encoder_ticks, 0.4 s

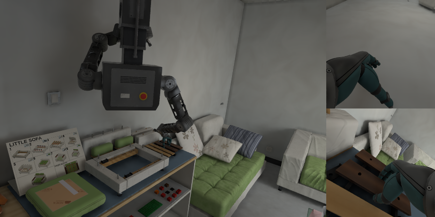R joints -5 32 -20 82 -10 -61 88, 423 -431 42, -1 0 -100, 55 -84 -1, 44, tips 15 17 125, 24 76 125, 6 76 125, -10 40 60. L joints 133 -8 -84 68 57 -89 19, 530 -138 911, 67 51 -54, -71 65 -27, 96, tips 15 12 123, 21 -106 124, 4 -106 125, -13 -107 122. Torso joints 584. Base. Camera -1275 223 864, 91 -32 -25, -31 -95 9
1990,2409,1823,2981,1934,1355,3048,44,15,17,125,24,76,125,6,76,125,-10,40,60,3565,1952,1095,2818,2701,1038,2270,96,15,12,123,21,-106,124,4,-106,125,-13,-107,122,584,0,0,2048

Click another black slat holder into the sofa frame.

1981,2426,1837,3022,1954,1329,3031,30,16,31,122,23,68,124,6,68,123,-10,42,57,3565,1952,1095,2817,2701,1038,2270,96,15,12,123,21,-106,124,4,-106,125,-13,-107,122,584,0,0,2048
